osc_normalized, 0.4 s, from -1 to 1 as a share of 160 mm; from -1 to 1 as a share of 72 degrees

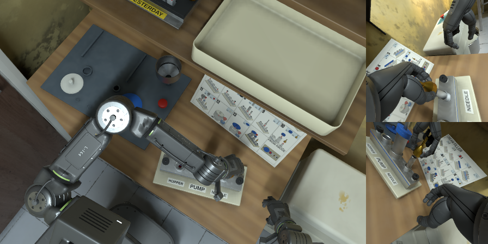R 453 -338 127, 0 0 -100, 77 64 0, 33, tips 13 17 104, 20 62 105, 5 62 105, -8 34 55, -18 32 50. L 474 -166 164, 0 0 -100, -85 53 0, 21, tips 13 -22 104, 20 -56 105, 5 -56 105, -8 -35 47, -18 -35 42. Base. Camera 182 -125 1251, 29 17 -94, 60 -80 5

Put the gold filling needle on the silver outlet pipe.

[0.000, 0.000, 0.000, 0.000, 0.000, 0.000, 0.18, 0.000, 0.000, 0.000, 0.000, 0.000, 0.000, 0.000, 0.000, 0.000, 0.000, 0.000, 0.000, 0.000, 0.000, 0.000, 0.002, -0.005, -0.003, 0.004, 0.002, 0.000, 0.86, 0.000, 0.000, 0.000, 0.000, 0.000, 0.000, 0.000, 0.000, 0.000, 0.000, 0.000, 0.000, 0.000, 0.000, 0.000, 0.000, 0.000, 0.000]
